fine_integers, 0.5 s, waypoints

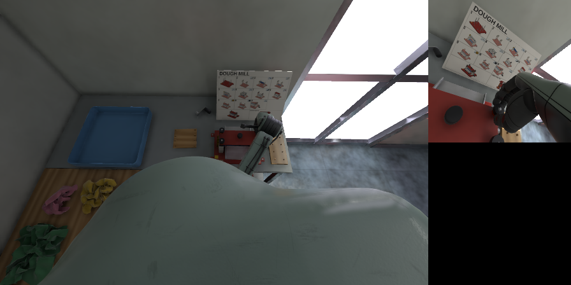R 440 -393 946, 0 0 -100, 79 -62 0, 17, tips 13 37 148, 32 71 149, 9 76 150, -13 51 68. Base. Camera 90 -21 1699, 43 -16 -89, -34 -94 0
44036,-39276,94578,28224,13745,69,1670,1276,3744,14790,3210,7084,14916,936,7564,15027,-1340,5078,6788,0,0,0

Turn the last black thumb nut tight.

44051,-39427,94647,30758,6690,-15,204,3046,6666,13709,2824,5899,14461,737,5716,14176,-1337,5071,6785,-10,0,2
